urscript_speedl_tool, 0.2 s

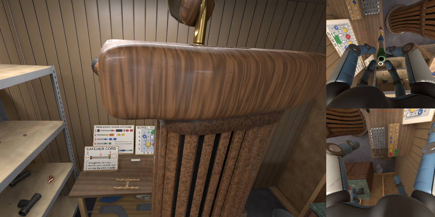R 327 407 1094, 1 100 -1, 69 0 72, 149, tips 0 -87 179, 146 0 158, 0 81 179, -146 0 158. L 62 393 942, 0 100 0, 69 0 -72, 46, tips 0 33 178, 32 0 178, 0 -32 178, -32 -1 178. Base. Camera 1127, 2 39 92, 100 -5 0

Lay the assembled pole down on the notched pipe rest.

speedl(in_tool([0.047, 0.005, 0.104, 0.03, 0.02, -1.03]), a=5) # right
rq_move(83) # right
set_thumb([0.000, 0.025, 0.000]) # right
set_index([0.000, 0.000, 0.000]) # right
set_middle([0.000, -0.041, 0.000]) # right
set_ring([0.000, 0.000, 0.000]) # right
speedl(in_tool([-0.001, 0.005, -0.079, 0.00, 0.00, 0.00]), a=5) # left
rq_move(182) # left
set_thumb([0.000, 0.000, 0.000]) # left
set_index([-0.006, -0.001, 0.003]) # left
set_middle([-0.001, 0.007, 0.004]) # left
set_ring([0.007, 0.000, 0.004]) # left
set_base([0.000, 0.000, 0.00])
